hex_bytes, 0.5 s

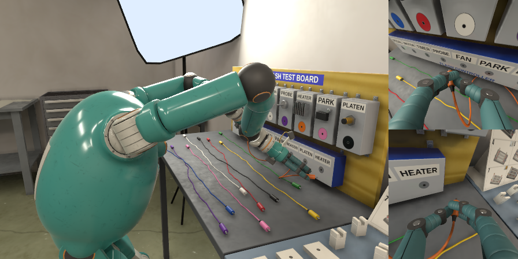R 367 376 842, 79 58 -20, -10 -21 -97, 0, tips 0 -8 143, 12 -1 143, -12 15 147. L 259 316 1180, 55 58 60, 66 15 -74, 0, tips 0 8 143, 12 3 144, -12 -15 147. Base. Camera 462, 0 25 97, 100 2 0

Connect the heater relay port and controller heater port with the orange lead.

8337956A0BD0917647FFF80080080080080080080080080089EC5C45140C8FE9A5FF8800800800800800800800800800800800800
